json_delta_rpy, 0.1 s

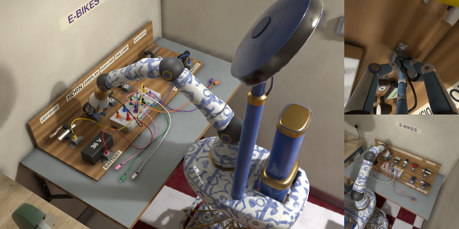R 700 103 59, 38 1 -92, 92 0 38, 8, tips 0 -10 144, 10 7 145, -10 7 146. Base. Camera -315 997 1387, 38 -58 -72, -84 -54 -1

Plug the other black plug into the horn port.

{"arm": {"position": {"x": -0.1, "y": 0.0, "z": -0.7}, "grip": 0.12}}
